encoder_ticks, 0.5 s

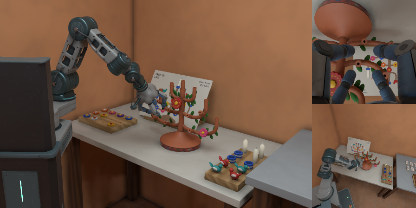R joints 20 91 19 120 -40 20 -94, 273 -483 201, 49 -42 -77, 87 18 46, 53, tips 0 -36 157, 36 0 157, 0 36 157, -36 0 158. Torso joints 573. Base. Camera -1284 -445 712, 95 -2 -30, -2 -100 2
2276,3082,2263,3417,1592,2274,977,53,0,-36,157,36,0,157,0,36,157,-36,0,158,573,0,0,2048

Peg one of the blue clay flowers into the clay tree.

2111,2909,2185,3388,1847,2394,1207,52,0,-36,157,36,0,157,0,36,157,-36,0,157,573,0,0,2048
